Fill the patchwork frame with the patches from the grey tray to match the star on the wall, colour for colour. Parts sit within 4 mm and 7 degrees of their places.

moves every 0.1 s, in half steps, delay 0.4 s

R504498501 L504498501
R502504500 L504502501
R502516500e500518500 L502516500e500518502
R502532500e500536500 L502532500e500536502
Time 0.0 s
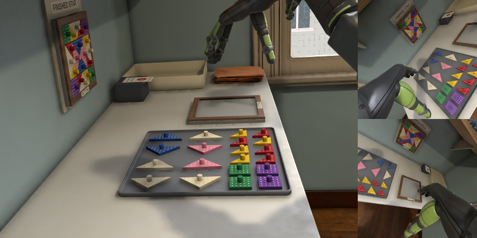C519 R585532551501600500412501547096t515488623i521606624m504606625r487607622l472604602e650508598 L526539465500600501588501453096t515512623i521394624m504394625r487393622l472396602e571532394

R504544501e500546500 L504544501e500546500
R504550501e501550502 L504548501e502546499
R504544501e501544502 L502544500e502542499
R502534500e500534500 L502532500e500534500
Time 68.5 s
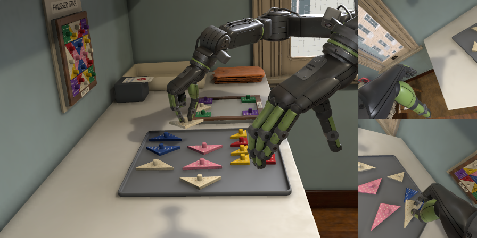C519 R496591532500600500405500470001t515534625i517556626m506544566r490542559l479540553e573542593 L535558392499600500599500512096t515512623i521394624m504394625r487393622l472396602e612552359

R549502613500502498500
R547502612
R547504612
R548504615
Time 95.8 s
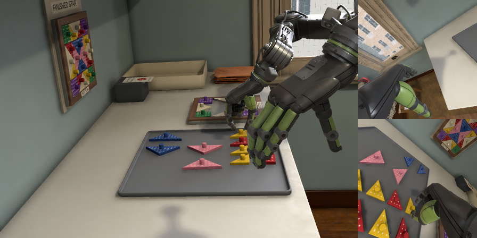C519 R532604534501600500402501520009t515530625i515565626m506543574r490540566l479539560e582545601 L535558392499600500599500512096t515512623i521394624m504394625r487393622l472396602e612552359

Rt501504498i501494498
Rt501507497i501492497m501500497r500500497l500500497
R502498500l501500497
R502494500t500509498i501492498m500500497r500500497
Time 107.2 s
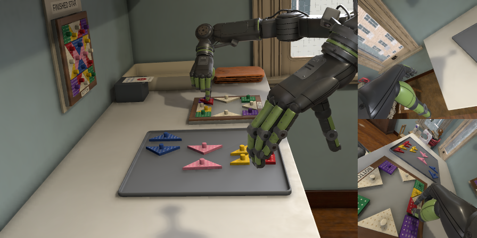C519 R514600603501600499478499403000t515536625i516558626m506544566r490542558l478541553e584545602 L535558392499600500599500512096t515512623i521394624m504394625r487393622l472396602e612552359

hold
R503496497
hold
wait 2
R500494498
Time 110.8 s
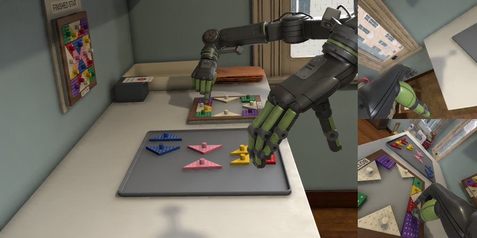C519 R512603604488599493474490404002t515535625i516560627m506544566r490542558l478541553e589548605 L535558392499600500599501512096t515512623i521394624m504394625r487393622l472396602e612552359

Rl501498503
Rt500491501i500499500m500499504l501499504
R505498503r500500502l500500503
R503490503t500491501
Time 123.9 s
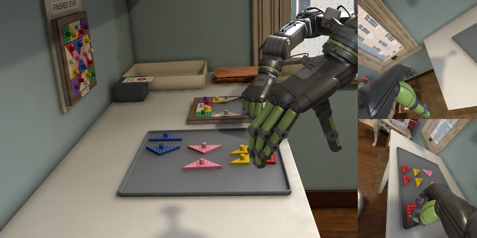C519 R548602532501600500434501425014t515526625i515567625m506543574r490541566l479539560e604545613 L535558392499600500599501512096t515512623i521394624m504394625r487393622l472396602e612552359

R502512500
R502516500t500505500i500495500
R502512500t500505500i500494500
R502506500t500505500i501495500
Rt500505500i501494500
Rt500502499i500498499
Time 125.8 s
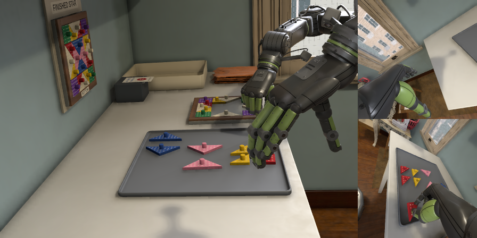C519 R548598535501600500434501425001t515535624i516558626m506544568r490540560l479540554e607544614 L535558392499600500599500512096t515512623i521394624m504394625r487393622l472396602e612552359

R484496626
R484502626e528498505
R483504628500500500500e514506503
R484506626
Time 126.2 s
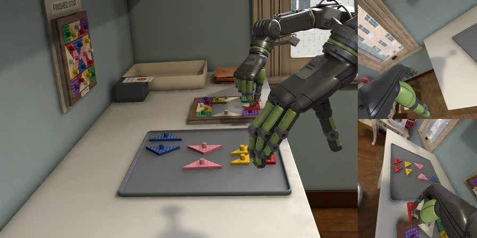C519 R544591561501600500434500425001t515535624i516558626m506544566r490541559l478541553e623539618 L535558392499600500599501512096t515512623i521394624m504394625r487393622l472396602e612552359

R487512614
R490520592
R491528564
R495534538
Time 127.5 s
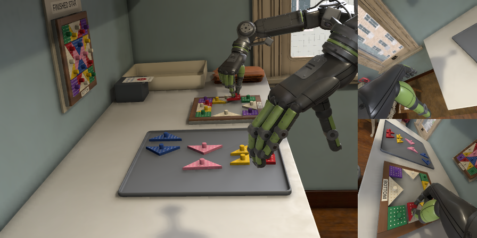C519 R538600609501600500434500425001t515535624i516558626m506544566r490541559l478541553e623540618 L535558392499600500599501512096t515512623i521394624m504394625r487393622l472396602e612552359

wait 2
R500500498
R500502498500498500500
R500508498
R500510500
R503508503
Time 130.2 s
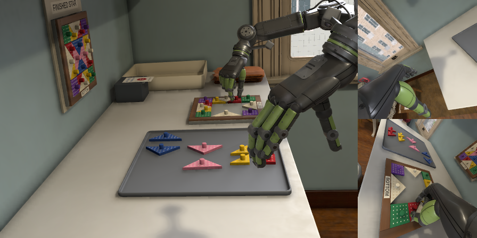C519 R539604610501600500435500424015t515527624i515569625m506545571r490541564l479539559e623540618 L535558392499600500599501512096t515512623i521394624m504394625r487393622l472396602e612552359

R501464480500494500500r500499501
R498472456500484500500m500499501
R496484433500474500500
R491488403500464500500
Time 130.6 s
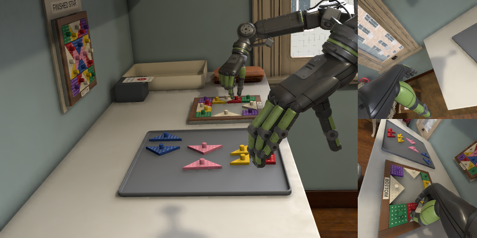C519 R538600609501600500435500424014t515527624i515567625m506544573r490541565l479539559e623540618 L535558392499600500599501512096t515512623i521394624m504394625r487393622l472396602e612552359

R490488380500456500500
R490488372500452500500
R490490370500452500500
R488492370500452502500e421508477
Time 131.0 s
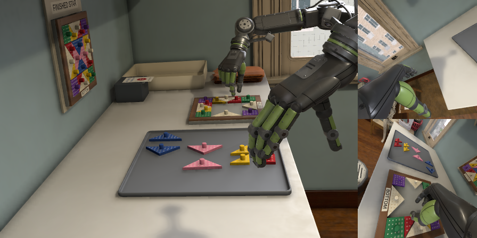C519 R537596595501600500450500413013t515527624i515567625m506543574r490540566l479539559e619541617 L535558392499600500599501512096t515512623i521394624m504394625r487393622l472396602e612552359

R489494374500452502500e417506470
R489494374500452500500e409506459
R490498372500452500500e404510448
R490498372498452500500e404510438
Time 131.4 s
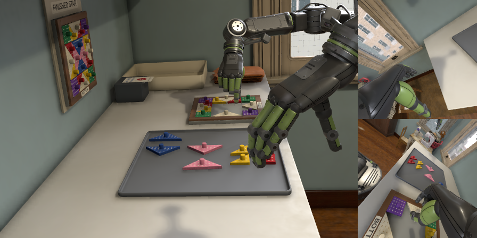C519 R535594567501600500485500401013t515527624i515567625m506543574r490540566l479539559e605543614 L535558392499600500599501512096t515512623i521394624m504394625r487393622l472396602e612552359

R492502372498452500500e406508428
R492504372500452500500
R491504374500454500500
R491506374500454502500
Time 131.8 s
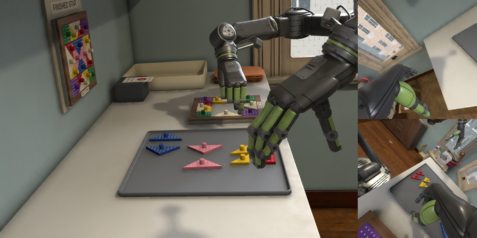C519 R532594539501600500522500402013t515527624i515567625m506543574r490540566l479539559e584545602 L535558392499600500599500512096t515512623i521394624m504394625r487393622l472396602e612552359

R493508377500454502500e428504382
R494514396500460500500
R495518419500470500500
R498524450498480501500
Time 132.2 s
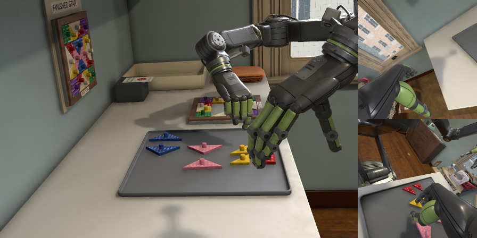C519 R529595511501600501555500417013t515527624i515567625m506543574r490540566l479539559e564547581 L535558392499600500599500512096t515512623i521394624m504394625r487393622l472396602e612552359

R498524473498488501500
R500514492
hold
R501498502
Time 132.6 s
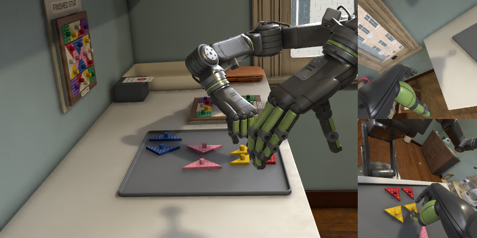C519 R528600492501600501574500433013t515527624i515567625m506543574r490540566l479539559e556549561 L535558392499600500599500512096t515512623i521394624m504394625r487393622l472396602e612552359

hold
hold
hold
R501498504
R503498505
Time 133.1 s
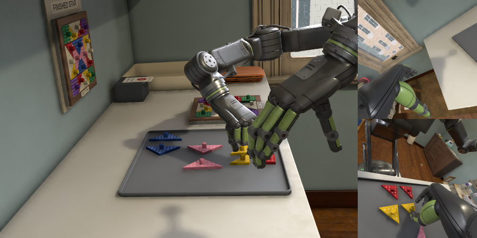C519 R528602491501600500575500434013t515527624i515567625m506543574r490540566l479539559e555550559 L535558392499600500599501512096t515512623i521394624m504394625r487393622l472396602e612552359

hold
R501498502
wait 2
R501508502t499505500i500495500
R501518502
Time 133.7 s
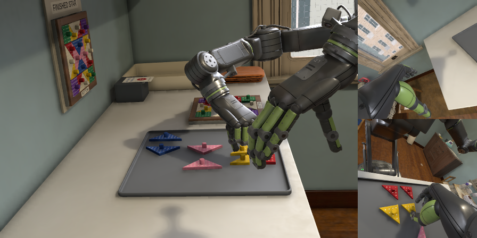C519 R528602491501600500575500434013t515527624i515567625m506543574r490540566l479539559e555550559 L535558392499600500599500512096t515512623i521394624m504394625r487393622l472396602e612552359

R501516502t500505500i501495500
R502510500t500504500i500495500
Rt500504500i500495500
Rt500504500i500495500
Rt500502500
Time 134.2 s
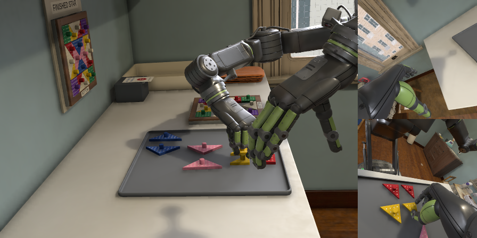C519 R528604491501600500575500434007t515531624i515563625m506543574r490540566l479539559e555551559 L535558392499600500599500512096t515512623i521394624m504394625r487393622l472396602e612552359

Rt501504498i501495498r500500499
Rt501506497i501493497m500500497r500500497l500500498
R500494502t501507498l501500497
R501486502t500508498i501493498m500500497r500500497
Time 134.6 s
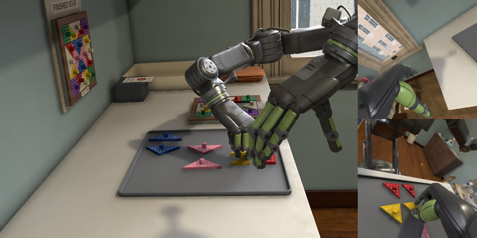C519 R528605491501600500575500434002t515534625i516559626m506543574r490540566l479539559e556552559 L535558392499600500599501512096t515512623i521394624m504394625r487393622l472396602e612552359

R501478502m500500497r500500497l501500497
R502468507502504500500m500500497r500500497e500476508
R504460515502510500500
R507454531500524500500m500500497r500501498l500501499
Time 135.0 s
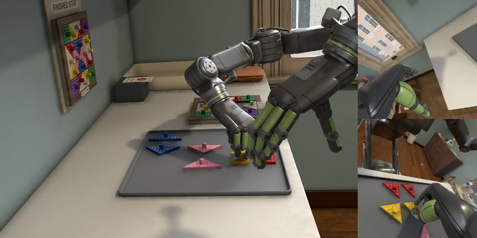C519 R528604491501600500575500434001t515535624i516558625m507544571r490540563l479539557e555552559 L535558392499600500599500512096t515512623i521394624m504394625r487393622l472396602e612552359

R509456547498538500500
R510468568498554500500
R513484583500566500500m500500499r499501499l500501499
R516490588500570500500e572488610
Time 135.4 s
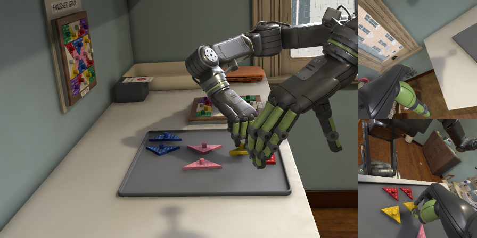C519 R528596494500600501568501427001t515535624i516558625m507544568r490540560l479539554e557547565 L535558392499600500599500512096t515512623i521394624m504394625r487393622l472396602e612552359

R516492588500570500500e582484602
R514492588498572500500e589486592
R514492586498572500500
R514494586500572500500
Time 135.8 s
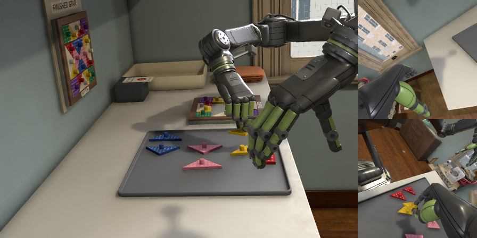C519 R531592511500600501528501404001t515535624i516558625m507544566r490541559l479540553e569545588 L535558392499600500599501512096t515512623i521394624m504394625r487393622l472396602e612552359

R514494588500572500500
R516496588500572500500
R516498586500572498500
R514498586500572498500
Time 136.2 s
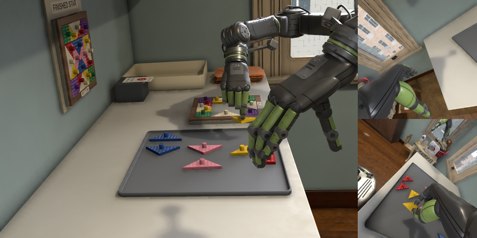C519 R533591527500600500481500402001t515535624i516558625m507544566r490541559l479541553e584542603 L535558392499600500599501512096t515512623i521394624m504394625r487393622l472396602e612552359

R515498584500570500500
R514500586500572500500
R514502586500572500500
R514502586500572498500
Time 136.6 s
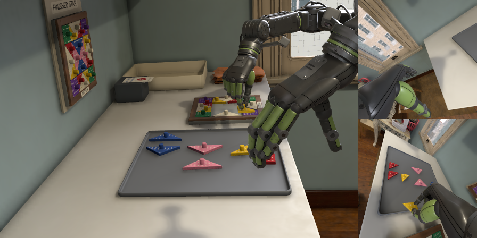C519 R536590547501600500432501427001t515535624i516558625m507544566r490541559l479541553e605541614 L535558392499600500599500512096t515512623i521394624m504394625r487393622l472396602e612552359

R514504586500572498500
R514506586500572500500e536502505
R512504585502572500500e528504503
R513504583500572500500e516502502
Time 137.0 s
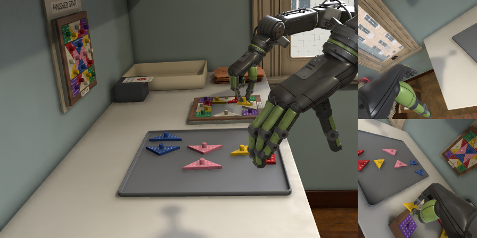C519 R540591568501600500402501479001t515535624i516558625m507544566r490541559l479541553e625540618 L535558392499600500599501512096t515512623i521394624m504394625r487393622l472396602e612552359

R513508581500570500500e508500502
R512516571500560498500t501507499r500501499e500502500
R508520553500546498500
R507530532502530499500
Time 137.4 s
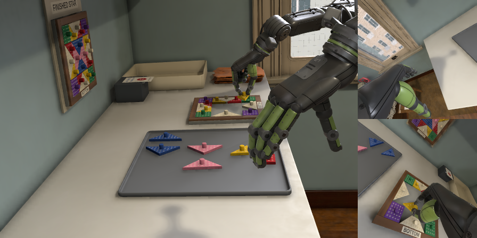C519 R543592587500600500406501533001t515535624i516558625m507544566r490541559l479541553e631540618 L535558392499600500599501512096t515512623i521394624m504394625r487393622l472396602e612552359

R504532517502516500500
R501520506500506500500
R500506502500502500500
hold
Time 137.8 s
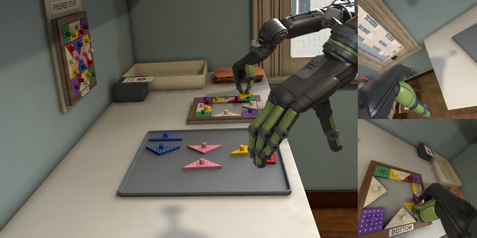C519 R545596599501600500423501563001t515535625i516558625m507544566r490542558l479541553e632540618 L535558392499600500599501512096t515512623i521394624m504394625r487393622l472396602e612552359

hold
R502498499
hold
R500500498500498500500
R500500498500494500500
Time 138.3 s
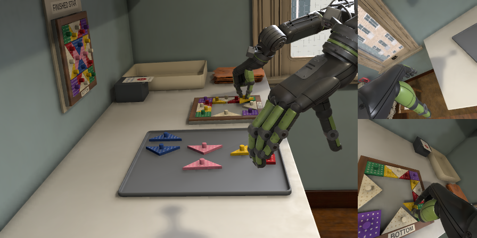C519 R545600601501600500426501567001t515535625i516558625m507544566r490542558l479541553e631540618 L535558392499600500599501512096t515512623i521394624m504394625r487393622l472396602e612552359

R502504499500494500500
R502510499
R504510499
R508504502
R510502502
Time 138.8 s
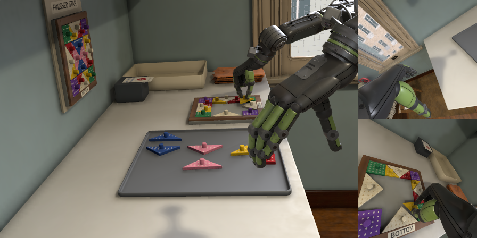C519 R545601600501600500424501565001t515535625i516558625m507544566r490542558l479541553e631540618 L535558392499600500599501512096t515512623i521394624m504394625r487393622l472396602e612552359

R506506501
R502506500
hold
hold
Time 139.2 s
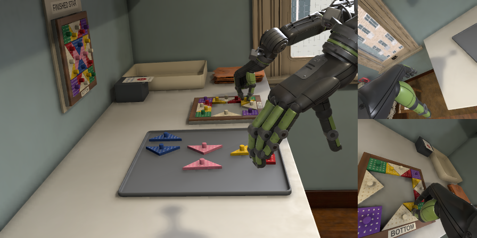C519 R546603601501600500424501565001t515535625i516558625m507544566r490542558l479541553e632540618 L535558392499600500599501512096t515512623i521394624m504394625r487393622l472396602e612552359

Rt501504499i501497499
Rt500499500i500499500
Rt500498500i500502500
Rt500496500i499504500
Rt500492500i499509500m500500502r500500502l500500502
R500500498t500491500i499510500m500501503r500499505
Rt500492499i499509499m500501504
Ri500502499m499501504r500499504l500500502
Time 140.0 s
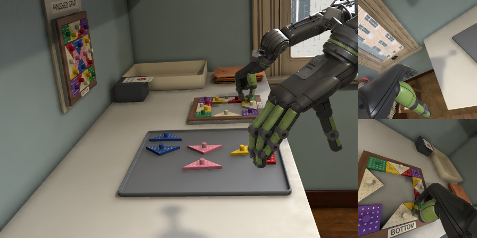C519 R546604601501600500424501565003t515533625i516559626m507544566r490542558l479541553e633540618 L535558392499600500599501512096t515512623i521394624m504394625r487393622l472396602e612552359

R500494500i500498500r500499503
R500482500m500500502r500500502l500500502
R501472496500498500500t500502501m500500502r500500502
R501466488500494500500t500503501l500500502
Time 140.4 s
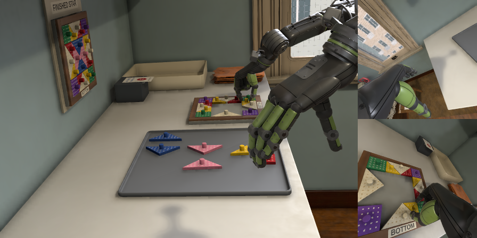C519 R546604601501600500424501565016t515526624i515569625m507545569r490541562l478541555e632540618 L535558392499600500599501512096t515512623i521394624m504394625r487393622l472396602e612552359

R501468471500484500500m500500501
R500480451500470500500t500502500m500499501
R498486423500452500500l501499501
R500488399500438500500m500499501
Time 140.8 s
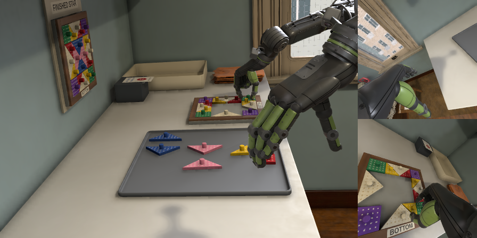C519 R546600600501600500423501564017t515524624i515567625m506545572r490540566l478540557e633540618 L535558392499600500599501512096t515512623i521394624m504394625r487393622l472396602e612552359

R499488385500430500500
R498492382500428500500
R498494382500428502500
R500494383498428500500
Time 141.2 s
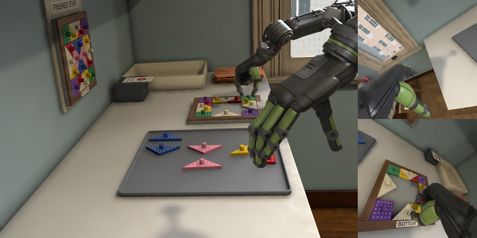C519 R546596590501600500411501545014t515526625i515567625m506544573r490540566l478540559e633539618 L535558392499600500599501512096t515512623i521394624m504394625r487393622l472396602e612552359

R500496383498428500500
R498500380498428500500
R498502382500428500500e409504478 Le500502500
R498504382500428500500
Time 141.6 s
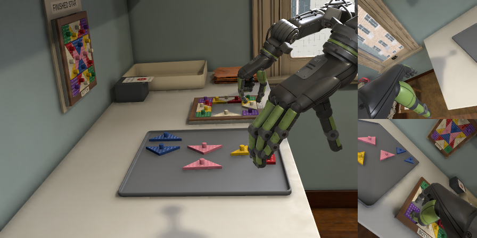C519 R546594564501600501400501492013t515527625i515567625m506543574r490540566l479540559e625540618 L535558392499600500599501512096t515512623i521394624m504394625r487393622l472396602e612552359

R500504383498428500500
R502510381498426500500
R499512395500434502500
R500516416500448502500e423508444
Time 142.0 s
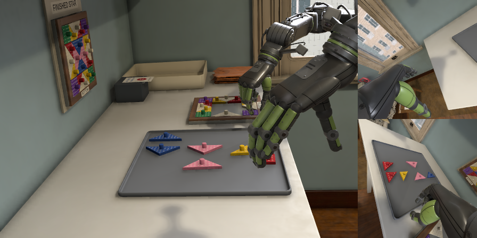C519 R545594535501600501424501436013t515527625i515567625m506543574r490540566l479540559e602542613 L535558392499600500599501512096t515512623i521394624m504394625r487393622l472396602e611553359

R500520440498464501500e447504456
R501524463498476500500e468512472
R502520484500488500500e483512484
hold
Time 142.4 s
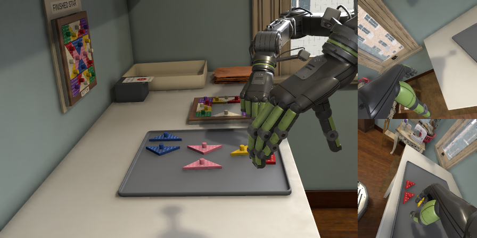C519 R545597511501600501465501406013t515527625i515567625m506543574r490540566l479540559e581544600 L535558392500600500599500512096t515512623i521394624m504394625r487393622l472396602e611553359

R502502500
R502498500
hold
hold
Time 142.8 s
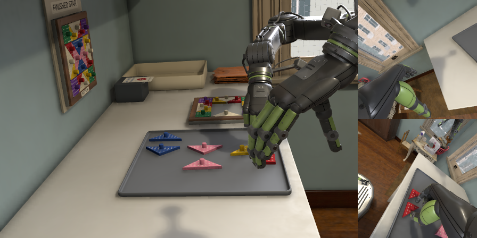C519 R545602503501600501480501402013t515527625i515567625m506543574r490540566l479540559e576546596 L535558392499600500599501512096t515512623i521394624m504394625r487393622l472396602e612553359

R501508502t500505500i500496500
R501516502
R502516500t500505500i500495500
R502510500t500505500i501495500
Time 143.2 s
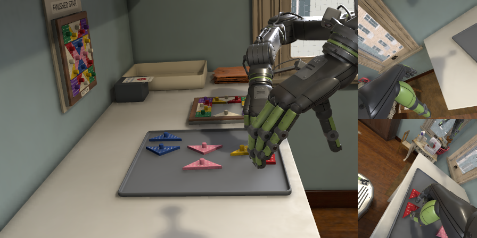C519 R545602503501600501480501402013t515527625i515567625m506543574r490540566l479540559e576546596 L535558392499600500599501512096t515512623i521394624m504394625r487393622l472396602e612553359

Rt500505500i501495500
Rt499505500i500495500
Rt500503500
Rt500504498i500496498r500500499
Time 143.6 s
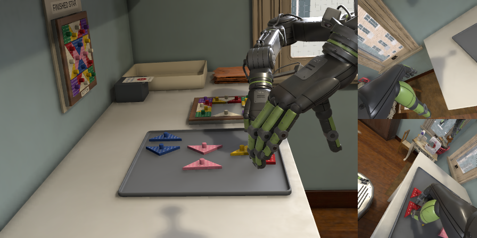C519 R545605503501600501480501402005t515533625i516562625m506543574r490540566l479540559e576547596 L535558392499600500599500512096t515512623i521394624m504394625r487393622l472396602e612553359

Rt501506497i501494497m500500497r500500497l500500498
R502494500i501494498
R502486500t501508498i501493498m500500497r500500497l501500497
R501478502m500500497r500500497
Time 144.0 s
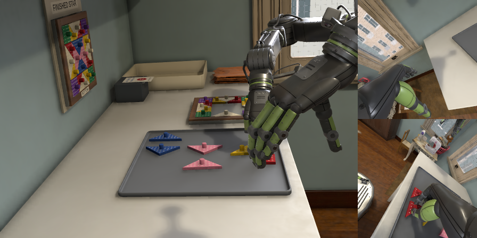C519 R545605503501600501480501402001t515535625i516559626m506543574r490540566l479540559e576547596 L535558392499600500599501512096t515512623i521394624m504394625r487393622l472396602e612553359

R502470509498504500500m500500497r500500497l501501498
R502460517498508500500m500500497r500500497l500500498
R501454537500520500500
R500454560500534500500m500500497r500501498l500501498
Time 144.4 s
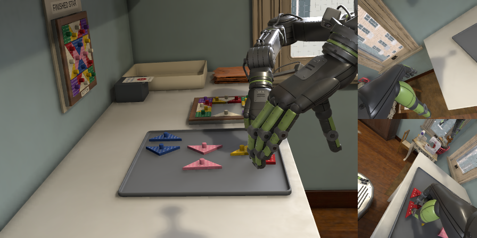C519 R545604503501600501480501402000t515536624i516559625m506544571r490540563l479540557e576547596 L535558392499600500599500512096t515512623i521394624m504394625r487393622l472396602e612553359

R500466586500548500500
R499482607500558500500
R499490615500562500500r500501499
R499494615500564500500
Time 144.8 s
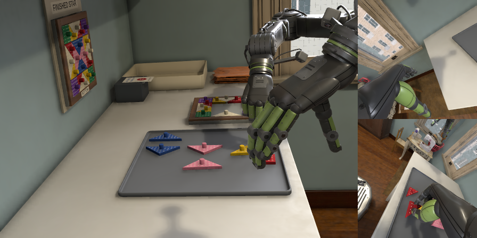C519 R545594511501600500465500406000t515536624i516559625m507544567r490540560l479540554e584543602 L535558392499600500599500512096t515512623i521394624m504394625r487393622l472396602e612553359

R497496613502564499500
R497498613502564499500
R498502611500564500500
R500504611500562500500
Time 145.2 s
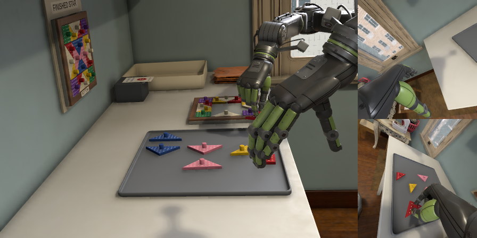C519 R544591536500600499427500432000t515536624i516559625m507544566r490542558l479541553e606541614 L535558392499600500599501512096t515512623i521394624m504394625r487393622l472396602e612553359

R497506613502562500500
R496508610502562500500e549504504 Le500498500
R499514590500552498500
R500522570500540500500
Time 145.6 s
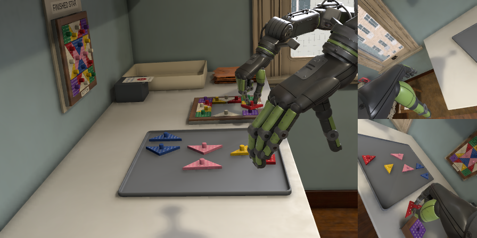C519 R544592560501600499403501474000t515536624i516559625m507544566r490542558l479541553e624540618 L535558392499600500599501512096t515512623i521394624m504394625r487393622l472396602e611553359

R499532545502526500500
R498534524502514500500
R500522510
R500506502500502500500
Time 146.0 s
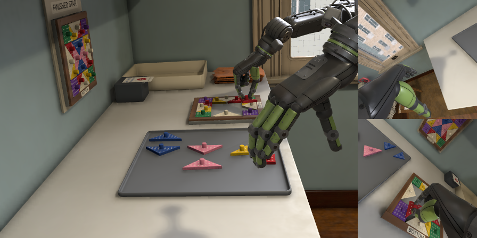C519 R543595581501600499401501514000t515536624i516559625m507544566r490542558l479541553e632540618 L535558392499600500599501512096t515512623i521394624m504394625r487393622l472396602e612552359

hold
hold
hold
hold
